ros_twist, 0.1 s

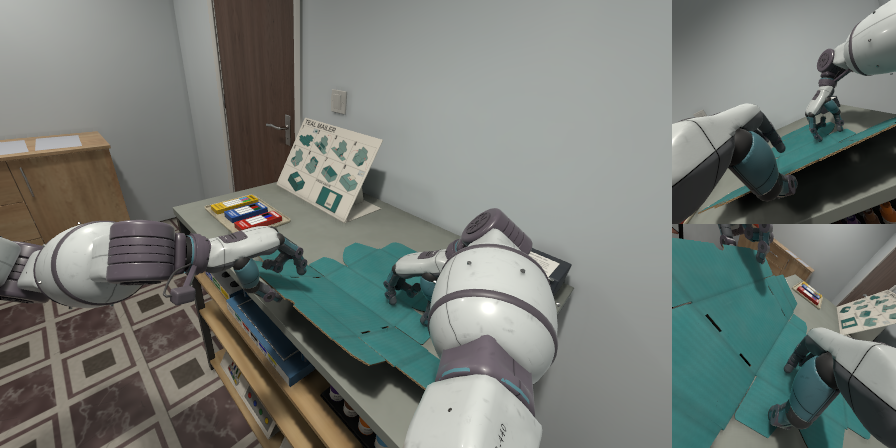R 831 -122 23, 0 0 -100, -8 100 0, 41, tips 22 15 153, 22 99 154, 8 54 93. L 613 22 118, 51 -15 -85, -86 -4 -51, 27, tips 21 -25 153, 22 -91 155, 8 -54 93. Base. Camera 346 -378 509, 61 63 -48, 74 -67 5

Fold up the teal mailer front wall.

right_twist: {linear: {x: 0.000, y: 0.000, z: 0.000}, angular: {x: 0.00, y: 0.00, z: 0.00}}
right_gripper: {position: 0.046}
right_thumb: {thumb_x: 0.000, thumb_y: 0.000, thumb_z: 0.000}
right_index: {index_x: 0.000, index_y: 0.000, index_z: 0.000}
right_middle: {middle_x: 0.000, middle_y: 0.000, middle_z: 0.000}
left_twist: {linear: {x: 0.114, y: 0.006, z: 0.151}, angular: {x: 0.00, y: 0.00, z: 0.00}}
left_gripper: {position: 0.025}
left_thumb: {thumb_x: 0.000, thumb_y: 0.000, thumb_z: 0.000}
left_index: {index_x: 0.000, index_y: 0.000, index_z: 0.000}
left_middle: {middle_x: 0.000, middle_y: 0.000, middle_z: 0.000}
cmd_vel: {linear: {x: 0.000, y: 0.000}, angular: {z: 0.00}}
